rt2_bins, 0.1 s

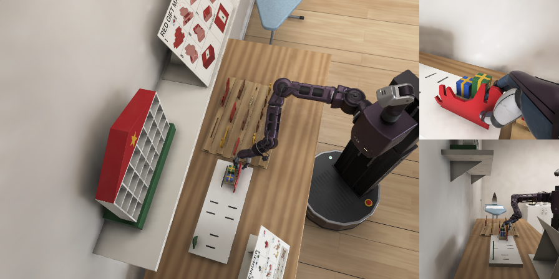R 607 -257 80, 52 30 -80, 68 -71 18, 19, tips 9 25 104, 17 55 105, 4 57 105, -10 58 103, -23 59 92. Base. Camera 953 283 1794, -16 -40 -90, -85 52 -8

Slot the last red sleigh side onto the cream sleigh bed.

0 128 128 134 128 128 128 183 128 128 128 128 128 128 128 128 128 128 128 128 128 128 128 128 128 128
